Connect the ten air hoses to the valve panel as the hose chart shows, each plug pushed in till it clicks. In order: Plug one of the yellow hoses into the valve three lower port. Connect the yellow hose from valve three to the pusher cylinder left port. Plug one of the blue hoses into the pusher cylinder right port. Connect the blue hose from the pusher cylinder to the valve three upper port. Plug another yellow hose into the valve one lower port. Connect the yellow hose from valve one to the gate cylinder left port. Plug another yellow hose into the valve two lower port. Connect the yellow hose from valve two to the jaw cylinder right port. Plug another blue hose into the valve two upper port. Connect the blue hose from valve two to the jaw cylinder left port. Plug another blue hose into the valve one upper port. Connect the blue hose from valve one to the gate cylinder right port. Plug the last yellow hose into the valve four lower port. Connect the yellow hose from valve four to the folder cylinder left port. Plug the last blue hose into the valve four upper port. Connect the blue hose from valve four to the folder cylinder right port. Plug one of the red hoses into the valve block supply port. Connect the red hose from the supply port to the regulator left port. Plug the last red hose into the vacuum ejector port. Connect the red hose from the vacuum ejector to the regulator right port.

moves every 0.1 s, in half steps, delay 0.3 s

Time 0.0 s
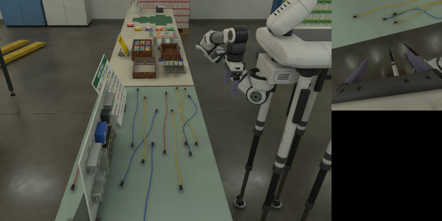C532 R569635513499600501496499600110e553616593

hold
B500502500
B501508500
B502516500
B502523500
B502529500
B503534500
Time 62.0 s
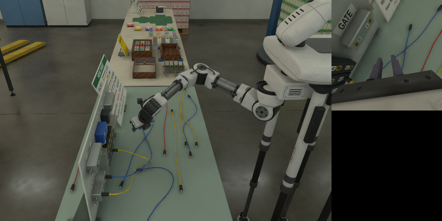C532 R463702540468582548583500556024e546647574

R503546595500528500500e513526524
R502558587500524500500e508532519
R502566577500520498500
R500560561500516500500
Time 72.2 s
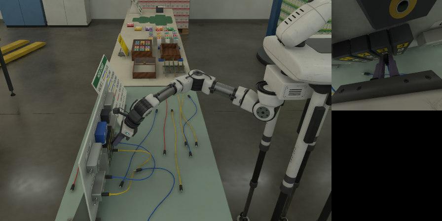C532 R440697500440580499498500600016e539652564

R523474503500498498500
R542458508500492498500
R561454518500480500500
R570466524500470500500e552484571
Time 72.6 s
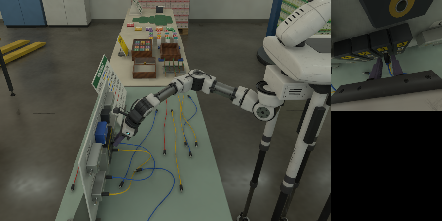C532 R442695500441580498498500600024e540650565

R576484529500464498500e559494576
R582500530500462498500e566512580
R587512533500462498500e570526579
R591516534498462500500e575528574
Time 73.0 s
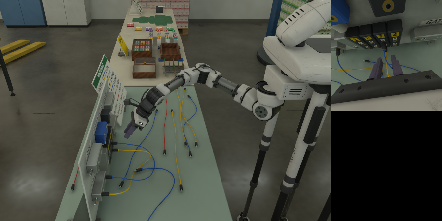C532 R457688504442581487478500598024e550647579

R595518535498462500500
R597518535500462498500
R597520535500462498500e583538554
R597522535500462500500e588538549
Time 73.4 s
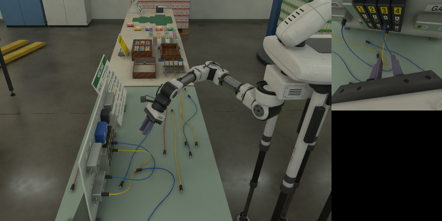C532 R477692512448581472452500588024e566653596

R599522535500460500500
R599520535500460498500
R597520535500462498500
R597522535500462498500e590546522
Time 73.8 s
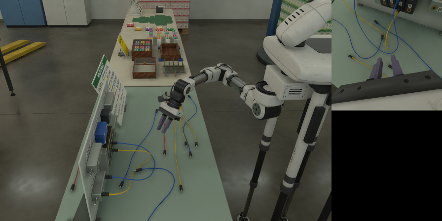C532 R498696520458581459429499571024e586662607

R598522537500462500500e589544514
R596526537500460500500e590546510
R589534537500460498500
R579546535500462498500
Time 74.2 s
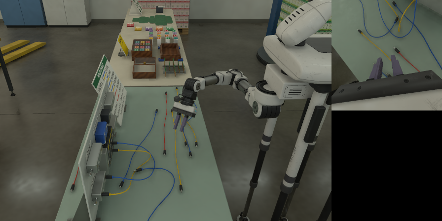C532 R522702529473581448411499545024e605672612

R560572534500464500500
R538582533502468500500e537546490
R517574525502476498500e515530493
R506554517502484498500e503522495
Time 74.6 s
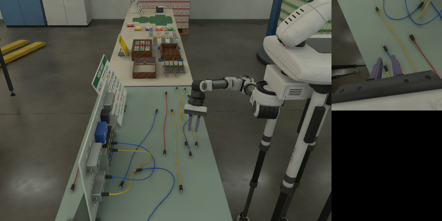C532 R537712535486581443402499522024e621685611

R502528508e500512498
Re500502500
R500500500500500500500
hold
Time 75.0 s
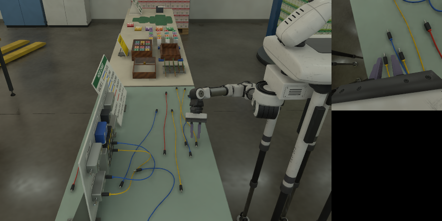C532 R539724540495582443400500509024e623690610

hold
hold
R508510511
R516522519500498500500
R513532514
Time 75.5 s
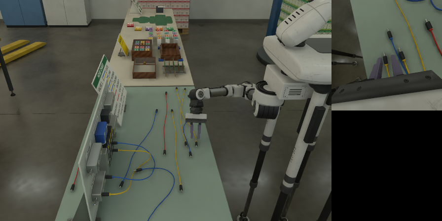C532 R539724540495582443400500509024e623690610

R506536501
R502524498
hold
R500500500
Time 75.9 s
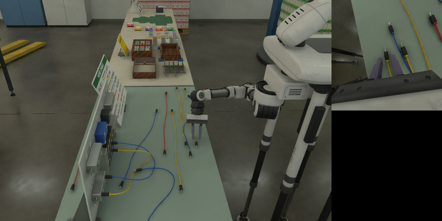C532 R542729542495582442400500508024e627694608

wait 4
R500502500
R500506500
R500506500
R500506500
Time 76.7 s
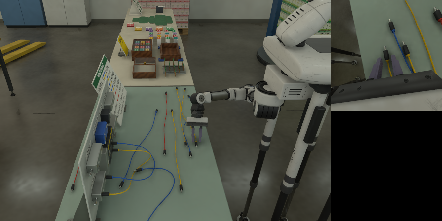C532 R542731542495582443400500509024e628694608

R500506500
R500500500
hold
hold
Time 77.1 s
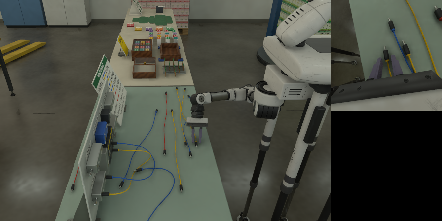C532 R542732542495582442400500509024e628695608

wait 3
R498500488
R498498480
R499498486
hold
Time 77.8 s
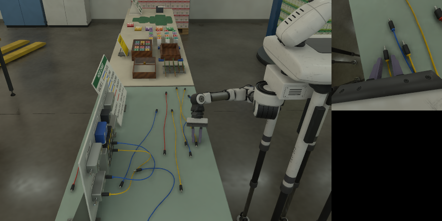C532 R541732541495582443400500509024e627695608

R500500498
hold
hold
hold
R500500500500500502475
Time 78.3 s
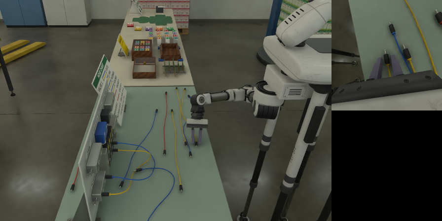C532 R541732539495582443400500509024e626695608

hold
hold
R500500502
hold
hold
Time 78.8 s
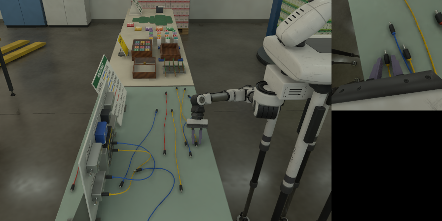C532 R541732539495582443400499509024e626695608

hold
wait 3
R501478494500502498500
R502450489500506498500
R501424484500510500500e492466512
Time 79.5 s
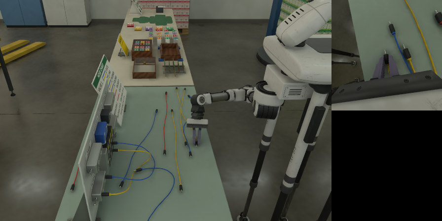C532 R541732539495582443400499509012e626695608

R500410480500512500500e484454513
R497404476500514500500e480448514
R488406474500516500500e470446512
R468420462498524500500e453446510
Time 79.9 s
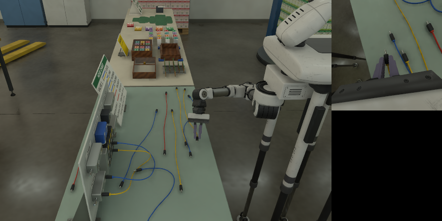C532 R541717536491582444401500515012e624688610

R445442452498530500500e436446507
R428468450498534500500e425448501
R420486447498536500500
R420494447500536500500
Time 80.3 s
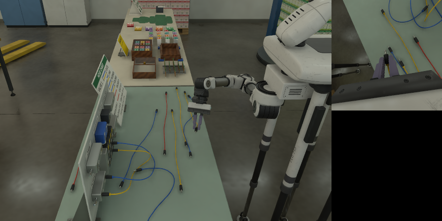C532 R535700527482582446405500532012e614676613

R418496450500536500500
R416496450500538502500e411450476
R416498450500538502500e412448469
R418498450500536500500e410454461
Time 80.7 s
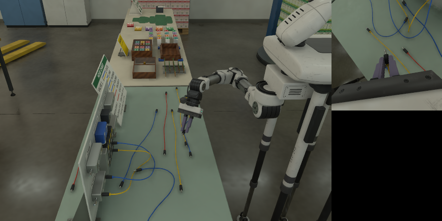C532 R517697516468582452417500556012e595666610

R418498450500536500500e408462452
R416498450500538502500e409466443
R416498450500538502500e411470437
R416498452500536502500e416472432
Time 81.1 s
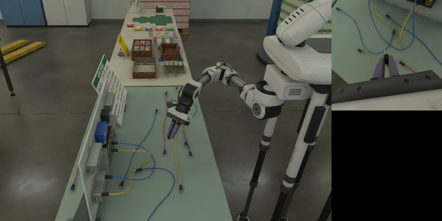C532 R499696505457582463435500576012e574655601

R418502452500536502500e419478423
R418504452500536500500e424484420
R417508454502536500500e427490413
R417514456502536502500e432498410
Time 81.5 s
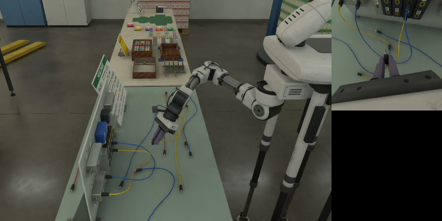C532 R481696493447581475458500591012e556649586

R418524458502536502500e438506409
R417538464502532502500e445520411
R419548472500526502500e455526420
R433550483500516502500
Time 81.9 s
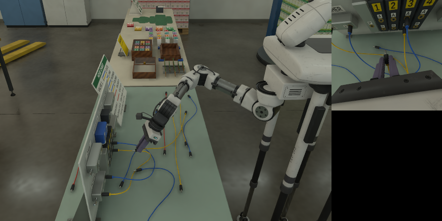C532 R463698483443582490483500599012e541649567

R454542493
R476528501500502500500
hold
hold
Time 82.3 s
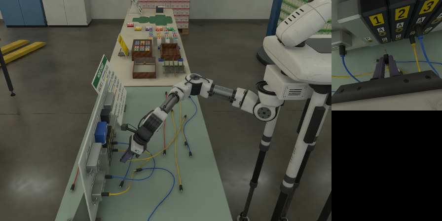C532 R449707478442581498496500600012e534655554

hold
hold
R486500503
R475500505
R472500502500500502500
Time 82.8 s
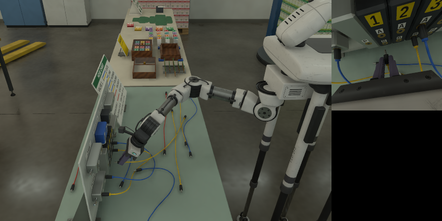C532 R448708479442581498496500600012e534656554

R475500499
R486500501
R492500500
hold
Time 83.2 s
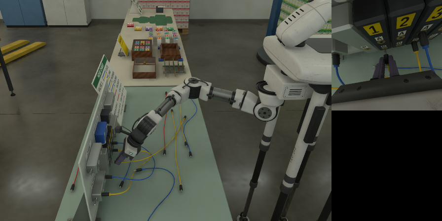C532 R443708479442581498496500600012e533657551

R496500499500500500500
hold
hold
R487502499500500502500
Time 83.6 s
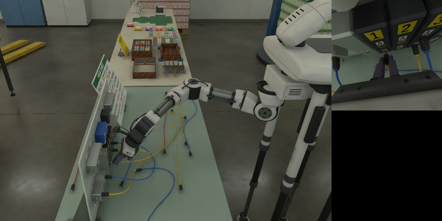C532 R442708480441581498497500600012e532657551

R477502499499502504500e495498487
R475502499499502506500
R475504499
R473504499500498508500
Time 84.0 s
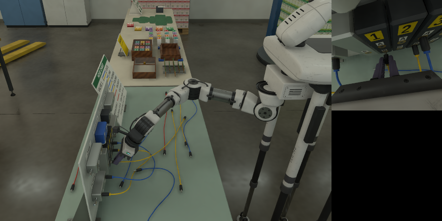C532 R441708480441581499498500600012e532657549

R477504499
R475504499498500509500
hold
hold
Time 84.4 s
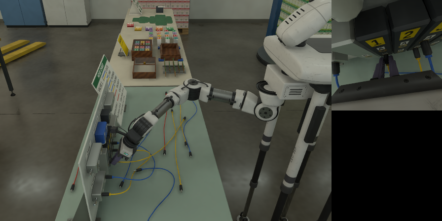C532 R440708480440580499498499600012e532657549

R490502500499498504500
R502502500500498500500
R504502499500500500500
R504502499
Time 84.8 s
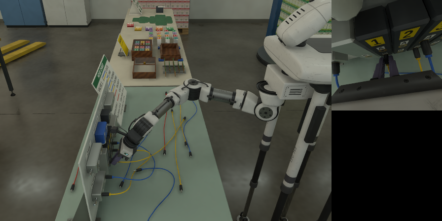C532 R440708480440580499498499600012e532657549

hold
hold
R500500500500500500500
hold
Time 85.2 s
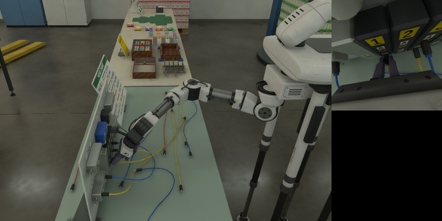C532 R440708480439580499498499600012e532657550

hold
hold
R502500500500500500512
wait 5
R506494501
R523476503500502498500
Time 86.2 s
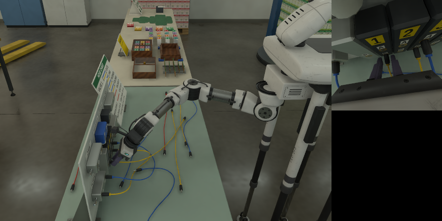C532 R440708479439580499498499600024e532657550

R546460513500506498500
R569458527500514500500e521464543
R580466543500524500500e526460548
R585478556500530498500e529466549
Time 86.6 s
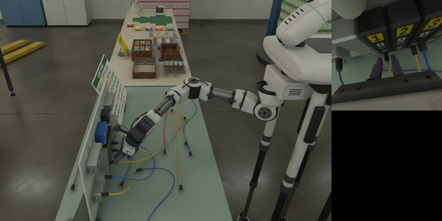C532 R445704480440580500499500600024e533654553

R583488564500534498500e528474545
R576496570502536500500e527480543
R568500572502538500500e527484539
R562502573500538498500e526488537
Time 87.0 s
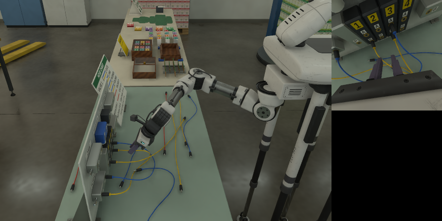C532 R463699492441580512520500598024e540647564

R556504574500538498500e526490535
R552506575500538498500e525494534
R550508575502536498500e528496535
R548508576502536500500e530494537
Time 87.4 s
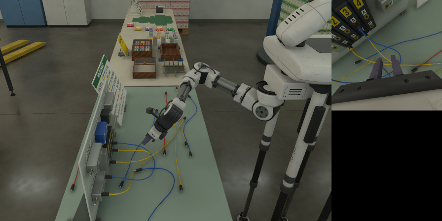C532 R479699509448580529549500587024e546644573

R550508575500538500500e530498535
R550508575500538498500e532498536
R548510576500538498500
R548508576500536498500
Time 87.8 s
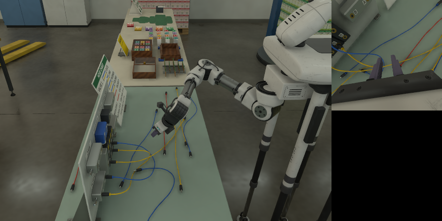C532 R489701524456580540568500573024e552643581

R550508573500536500500e538500535
R550508573502536500500e541480528
R550508573502536498500e543464522
R550508573500536498500e548472527
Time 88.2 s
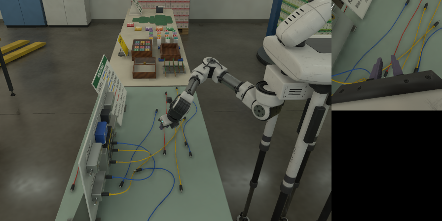C532 R500703540470581550586501551024e560644589

R550508573500538500500
R550508573500538500500
R548508574500536498500
R548510574500536498500e554502532
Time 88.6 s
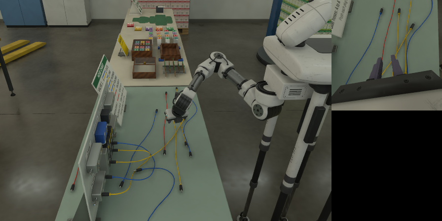C532 R511705556485581557597500526024e571639595

R546516574500536500500e550502526
R540524573500536500500e546508523
R532538575500534500500
R522554577500534500500
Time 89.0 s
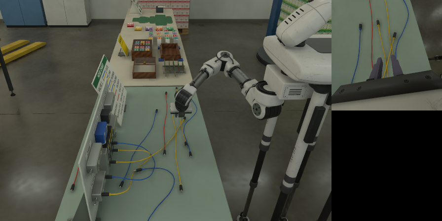C532 R521707573501582558600500498024e582640602

R513560571500530500500
R505554554500522500500
R501538535500514500500
R499518516500506500500
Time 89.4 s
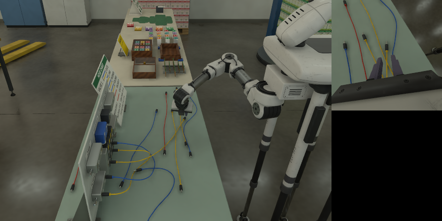C532 R527718589515582555596500473024e589647606

hold
R500500500500500500500
hold
R503504504500502500500e502492500
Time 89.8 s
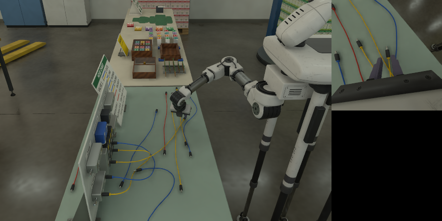C532 R527723594519582554594500467024e589650607

R507512515500504500500e507500503
R510518520500506500500e511508506
R510528516500506500500
R504528509500504500500
R501516504
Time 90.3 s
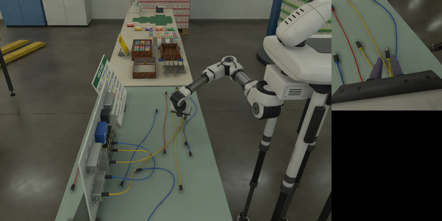C532 R528725596520582554594500465024e591651608

hold
hold
hold
R500500500500500500475
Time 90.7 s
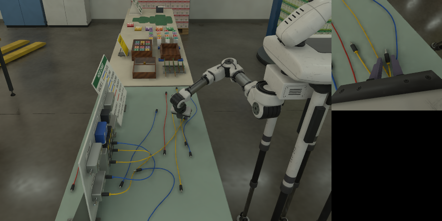C532 R529729598522582553593500462024e591653608

hold
hold
hold
hold
hold
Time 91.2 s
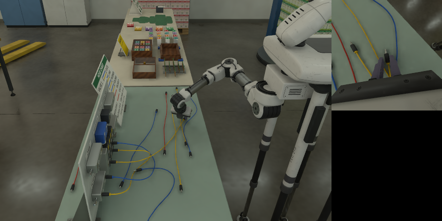C532 R529729598522582553593500462006e591653608

hold
hold
R500490502500500500526
R500476502
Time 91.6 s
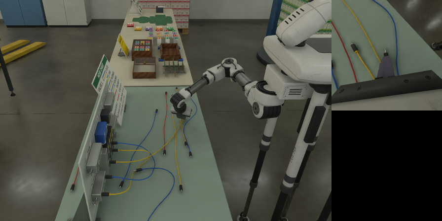C532 R529728598521582553593500462000e591653608

R500466502
R500466500
R500480500
hold
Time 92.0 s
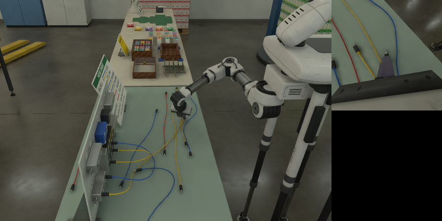C532 R529724598521582553593500463000e592651608

hold
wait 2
R496496493e492480493
R494494483e483474489
R494504481e479478488
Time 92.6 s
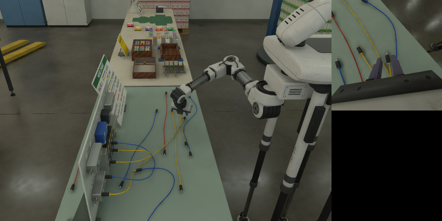C532 R529721598521582553593500462026e592649608

R495516485e480490490
R496514491
hold
R500500500
